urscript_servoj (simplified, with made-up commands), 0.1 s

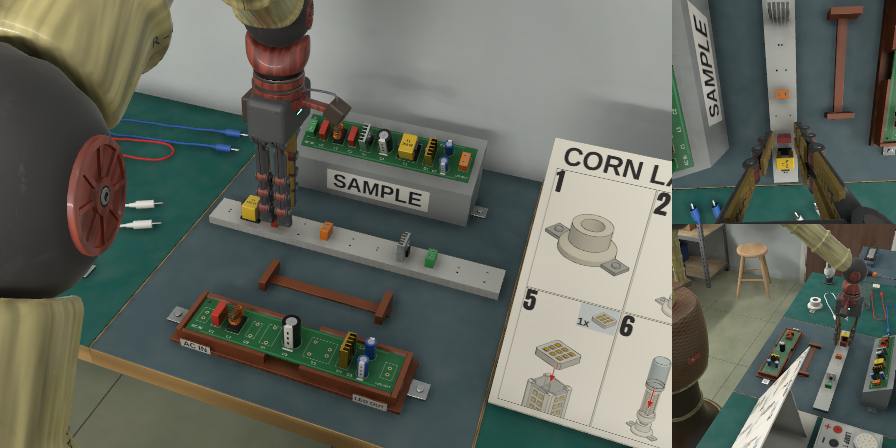R joints -25 42 21 64 0 52 -78, 689 308 912, 0 0 -100, -98 -22 0, 32. Torso joints 251. Camera 54 -182 1520, 66 41 -63, 55 -84 2
servoj([-0.4355, 0.7267, 0.3743, 1.1252, 0.0023, 0.9111, -1.3565])
rq_move(192)
set_torso([0.251])

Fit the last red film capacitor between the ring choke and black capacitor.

servoj([-0.4358, 0.7340, 0.3804, 1.1254, 0.0022, 0.8960, -1.3561])
